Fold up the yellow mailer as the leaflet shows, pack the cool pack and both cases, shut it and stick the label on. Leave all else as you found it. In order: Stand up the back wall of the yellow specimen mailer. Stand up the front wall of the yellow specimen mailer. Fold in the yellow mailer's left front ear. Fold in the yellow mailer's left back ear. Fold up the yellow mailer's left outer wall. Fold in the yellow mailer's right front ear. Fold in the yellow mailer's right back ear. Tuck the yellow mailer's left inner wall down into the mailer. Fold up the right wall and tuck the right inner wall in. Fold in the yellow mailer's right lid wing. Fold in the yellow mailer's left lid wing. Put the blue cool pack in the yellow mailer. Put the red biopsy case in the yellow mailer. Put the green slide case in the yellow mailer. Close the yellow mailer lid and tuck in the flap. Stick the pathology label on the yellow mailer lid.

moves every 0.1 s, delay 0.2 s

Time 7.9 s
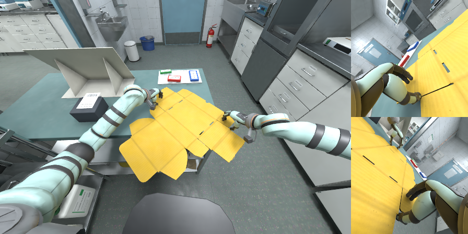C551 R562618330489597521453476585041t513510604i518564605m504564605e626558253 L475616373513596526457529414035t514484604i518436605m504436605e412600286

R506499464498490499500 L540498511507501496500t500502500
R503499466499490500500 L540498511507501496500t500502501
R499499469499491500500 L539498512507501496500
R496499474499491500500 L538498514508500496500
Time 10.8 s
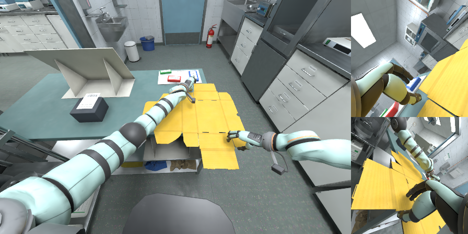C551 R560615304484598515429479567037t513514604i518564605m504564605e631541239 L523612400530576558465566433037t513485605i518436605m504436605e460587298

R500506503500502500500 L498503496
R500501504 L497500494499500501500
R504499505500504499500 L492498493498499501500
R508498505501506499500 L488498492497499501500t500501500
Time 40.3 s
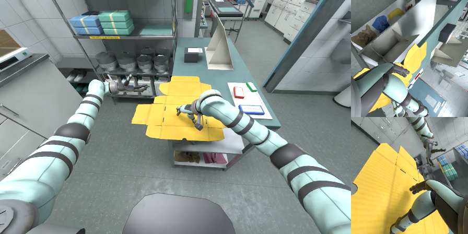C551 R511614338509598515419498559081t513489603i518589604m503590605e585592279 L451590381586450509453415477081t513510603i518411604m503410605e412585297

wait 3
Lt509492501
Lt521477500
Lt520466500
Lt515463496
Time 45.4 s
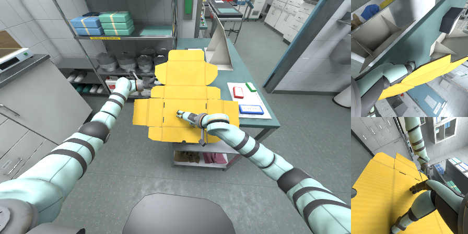C551 R510618338493588546418468548081t512489603i518589604m504591606e590604266 L482589386586450509453415476008t547432570i518411604m503410605e427588302

R500506504496502498500 L500488488516511504500t503504499
R500506504494503497500m499495501 L502494489515511508500t506507500
R500506505493504495500 L503499489515510511500t505507500
R500507505494504493500m500494502 L503502489514509510500t501504499
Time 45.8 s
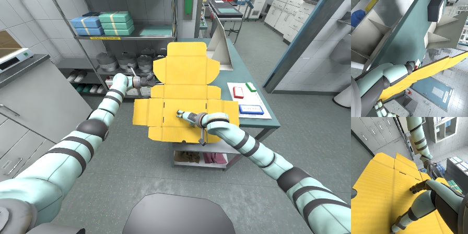C551 R510618338493589544419470549081t513491604i518589604m503591605e590604267 L482583380587452485450421465009t547432569i518411604m504410605e427585303

R500507504495504492500t501503501m499494502 L503504490511507509500t496498496
R500506504495504491500t500502501 L503507492506505508500t490492493
R501506503495504490500m499494503 L503510493503503508500t485488489
R501506503496504490500t499501500 L503511491502501507500
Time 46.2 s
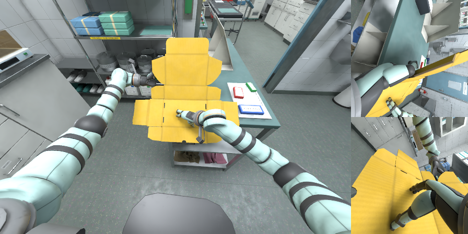C551 R510618338501592539419478554081t516493605i518589604m504590604e587602270 L483584374589470466456422455015t550437568i518411604m505408605e426583304

R501506503498503489500 L503511489501500506500
R501506502500503488500t499500500 L502511487501500506500t514503508
R502507501503503487500t498501500m499495502 L502510486501501505500t522512514
R502507501510502487500t498500500 L501507483501503503500t516507511e495513491
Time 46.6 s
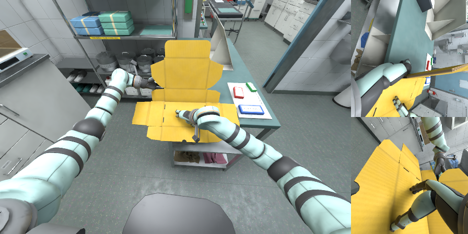C551 R510618338514592537419490558081t515492604i518589604m504590605e583600274 L484589370591480463463420452004t536426558i518411604m506407604e424586301

R502507500516501486500 L500505480502506502500t504502504
R502507500518501486500t499499499m501502499 L500506480503508503500t497497499
R501507500518501486500i502497501m501504498 L500507482504510504500t496497498
R502507500517501487500i503496502 L501508483506511505500
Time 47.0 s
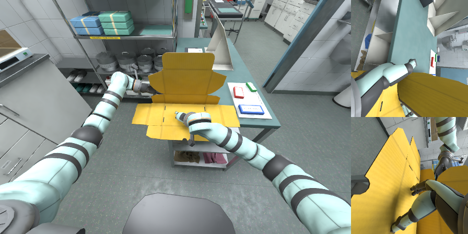C551 R510618338531581549419496559081t512491604i516592603m503585607e580601274 L484592363590487458465421450011t554433570i518411604m506408605e421591297

R502506500514501490500i503495502m500503499 L502508485508510505500
R502504500508501493500t505501501 L503507487508508506500t499500499
R503503500504501496500i504494503 L503506489507506506500
Rt507502501i504493503 L502505492505504505500
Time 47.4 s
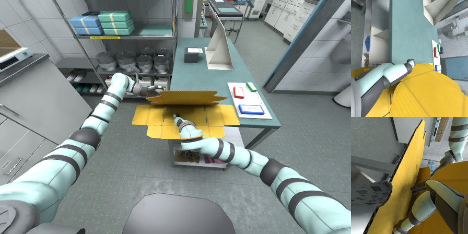C551 R510619338544560566419495559081t509490602i516592603m504589605e578604272 L483597356584497445463423448008t550430568i518411604m506408605e419592296

R503503501t507502501i504492503 L502503494503503503500
Rt508503501i504493503 L502502496501502502500
Rt509503501i505492503
hold
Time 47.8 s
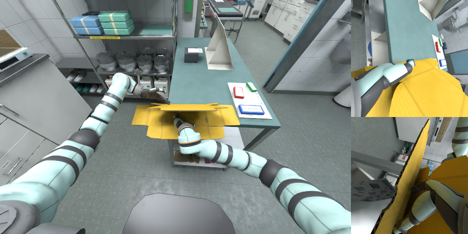C551 R510619338546556569419495559081t509490603i516591603m503589605e578605272 L484599352580508440465426443008t550430567i518411604m508408604e418592295

Rt510504501
Ri505491503
Rt510503500 L502500499497500500500
Rt511502500i505490503 L501497503494498497500
Rt511502500i505489504 L500493508490495494500
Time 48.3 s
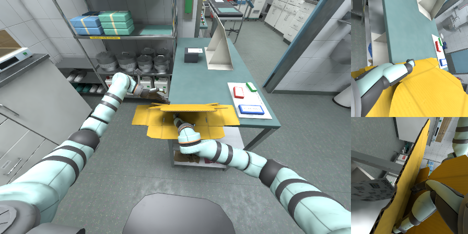C551 R510619338547556569419495559081t510491603i517592603m503589605e577605272 L484599352579509440465426442008t550430567i518411604m508409604e418592295

R502504501496500501500t512502500 L500489514488491493500
R503503501492500504500i505488504 L500487518487488493500
R503503501487500508500t513502500i505488504 L501488521489487494500
R503502501482500511500t511503501e504494504 L502491525492488495500
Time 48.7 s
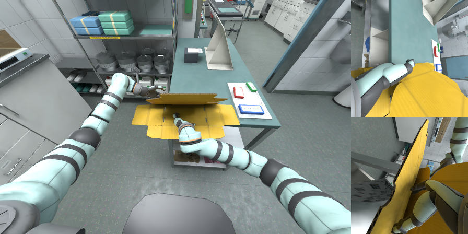C551 R510619338545559567419495558081t511491602i517591603m503589605e578604272 L483595357585495448464422449007t550430567i518411604m504409605e419591296

R504502501479500513500t512503500 L502496529495491495500
R504503501478500514500t509503500i505489503 L499501531496494496500
R504504501478500514500t506503500i505489503 L488505530497496499500
R504504501478500514500 L475507527498495502500
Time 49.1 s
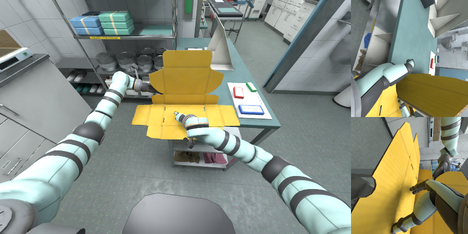C551 R510619338532581550419496558081t512490602i517589604m503589605e579602274 L484593369591483462465420452007t550430567i518411604m504410605e423588299

R503504501478500513500t505503501 L460504515499490503500
R502504501481500511500t504503500 L450500503500485502500
R501504499488500507500t503503501 L445498498500483501500
Rt501503500 L449497498500484500500
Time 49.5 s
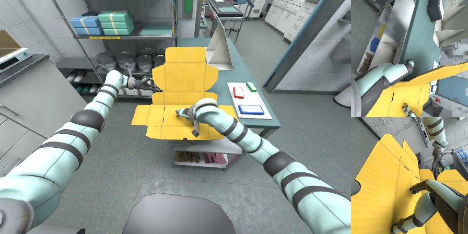C551 R510619338513597522420497559081t512491602i518589604m503589605e580598276 L470596379595484473472418451007t550430567i518411604m504410605e425578305

Rt505503501 L469497499500490500500
Rt505503501
Rt504503501i502491502m501500500
L501499499
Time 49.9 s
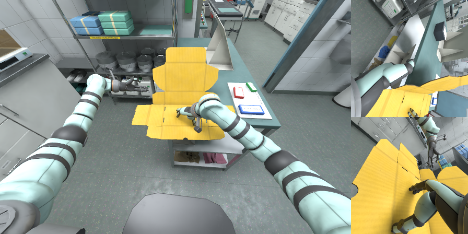C551 R511618339508598516420497560081t512491602i520588605m503590605e582597277 L454595379598484491482418446007t550430567i518411604m504410605e410586295

Rt501503500i501492502
Rt504502500
Rt504502501i501492502m501500501 L501498498
Ri501492502
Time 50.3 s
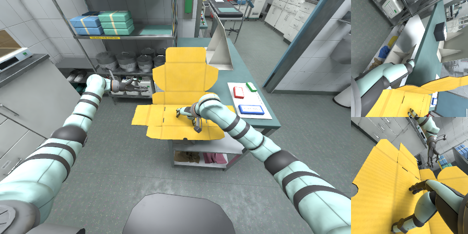C551 R510618339508598516420497560081t512491602i520588605m503590605e582597277 L453595379598484491482418446007t550430567i518411604m504410605e410586295

Rt501503501i500492502
Rt505502501
Rt504502500m502500500
hold
Rt503502500i499492501
Rt501503501i499491502
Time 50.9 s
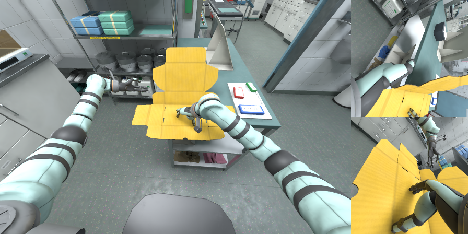C551 R510618339508598516420497559081t512491602i519587605m503590605e582597277 L453595379598484491482418446007t550430567i518411604m504410605e410586295

R503499501499498499500t505502501i499490502 L494495485t503515515i500505501m500506500
R507488506500494498500t505502501i499489503 L484489462501500500500t494533529i500511501m500512500
R513482515502487498500t502502500i499490502 L481487447506501502500t471548534i500513500m500513500
R520484525504480498500t498498501i499503500m499500500 L487490446514503506500t461543524i500511500m500512500e471522454
R524495531505478498500t497497501i500510498 L497495455521504508500i500511500m500512500
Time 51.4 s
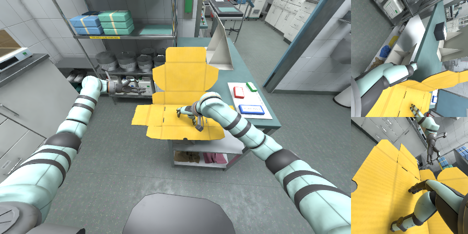C551 R511617339508598516417498556080t516493603i518580606m505590605e583595277 L450593371598485491482418446014t552443581i518417606m504416605e402591287

R523508533504480498500i500511498 L505499468525504509500i500511500m500512500
R516516527503486499500t500498500 L508502476526504510500t495505500i500505500m500501500
R507519513502494499500t499499500i500503499 L508503479525504510500t498515500m500501500
R501515502 L509502479525504510500t499508500i500502500m500503500
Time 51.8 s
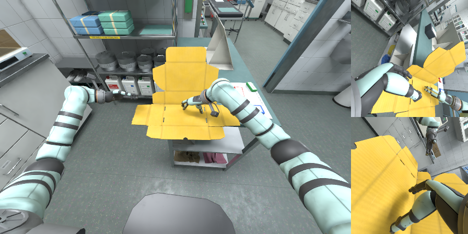C551 R520615353505597524404498528081t513490603i518586605m504590605e584589282 L448592353599500485489434425040t515484605i518432605m504431605e394600270

L509502478525504510500t499500500e513520481
Rt500502501i502502499 L509504480525503510500t500497499
Ri503502499 L510505482525503510500t500496500
Rt502503501i503503499 L510504481525504511500i500501500
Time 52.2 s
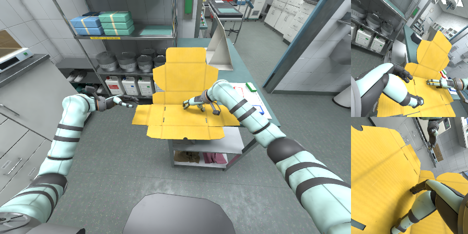C551 R522619357504597526403498523081t511488602i516588605m503590605e583589284 L451594344596521484492466406045t513492605i518435605m504434605e397608262

R502510500 L510503480525504511500t501482497i500512498m500506499
Rt502504502i503504499 L510503480525503510500t500498500i500499500m499500500e521518476
Rt502505502i504504499 L510504480525503510500t499500500i500497500m500499500e523517475
Rt503505502 L510504479525504510500t499506501e522514475
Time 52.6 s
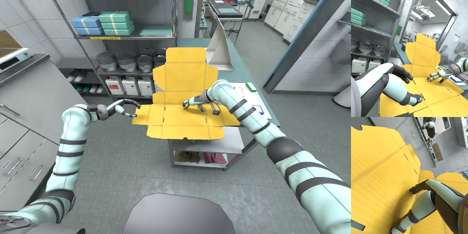C551 R522619357504597526403498524081t512487602i516588605m503590605e582589284 L455597336591542492490503401035t513486605i518439605m504437605e403616252

L509504479525504510500e522512474
Rt503505502 L509504479525503510500t500501500e523510474
L510504479525503511500e523509473
Rt503506502 L510504479525504511500e514505472
